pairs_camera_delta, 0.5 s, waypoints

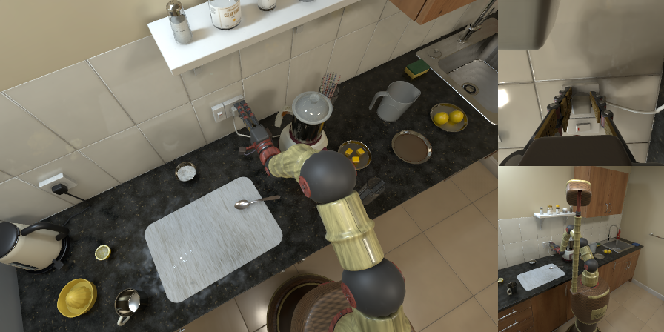R -29 -219 1068, -46 -80 39, 3 43 90, 38. Base. Camera 1062, -5 -42 -90

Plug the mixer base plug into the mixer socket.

position x=-2 y=-2 z=+2 rotation rx=-0.3 ry=+0.4 rz=-0.1 grip=-38 | base forward=+0 left=+0 turn_left=+0.0
